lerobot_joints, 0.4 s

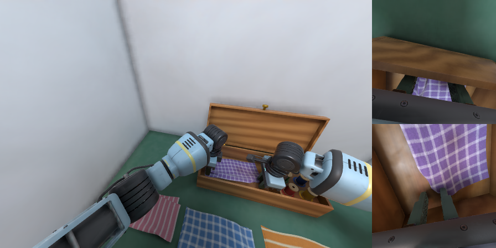R joints 76 62 -67 114 64 -84 -25, 451 -323 30, 11 -3 -99, 96 -26 11, 24. L joints 82 -17 -57 51 39 -97 129, 528 -109 24, 2 0 -100, 97 -26 2, 50. Torso joints 431. Base. Head 0 38. Camera 187 0 553, 79 0 -62, 0 -100 0
{"right_j1.pos": 76.4, "right_j2.pos": 61.6, "right_j3.pos": -67.1, "right_j4.pos": 114.0, "right_j5.pos": 64.2, "right_j6.pos": -84.3, "right_j7.pos": -25.2, "right_grip.pos": 21, "left_j1.pos": 82.1, "left_j2.pos": -17.0, "left_j3.pos": -57.2, "left_j4.pos": 50.5, "left_j5.pos": 38.5, "left_j6.pos": -96.9, "left_j7.pos": 129.2, "left_grip.pos": 46, "t1.pos": 430.8, "forward.pos": 0.0, "left.pos": 0.0, "turn_left.pos": 0.0, "pan.pos": -0.1, "tilt.pos": 38.0}

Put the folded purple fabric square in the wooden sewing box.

{"right_j1.pos": 77.4, "right_j2.pos": 62.0, "right_j3.pos": -66.4, "right_j4.pos": 115.4, "right_j5.pos": 65.1, "right_j6.pos": -85.9, "right_j7.pos": -24.7, "right_grip.pos": 21, "left_j1.pos": 82.0, "left_j2.pos": -15.9, "left_j3.pos": -56.8, "left_j4.pos": 54.1, "left_j5.pos": 38.3, "left_j6.pos": -98.6, "left_j7.pos": 130.3, "left_grip.pos": 47, "t1.pos": 430.7, "forward.pos": 0.1, "left.pos": 0.0, "turn_left.pos": 0.0, "pan.pos": -0.2, "tilt.pos": 38.0}
